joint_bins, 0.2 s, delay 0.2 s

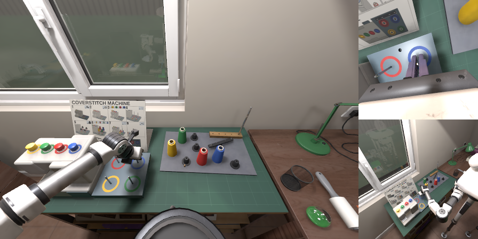R joints -101 96 101 129 101 60 154, 608 215 84, 34 -4 -94, -10 -100 0, 6. Torso joints 621. Base. Head 0 42. Camera 254 0 659, 74 0 -67, 0 -100 0

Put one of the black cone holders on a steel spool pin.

127 128 125 128 126 130 129 46 129 128 128 128 128 128
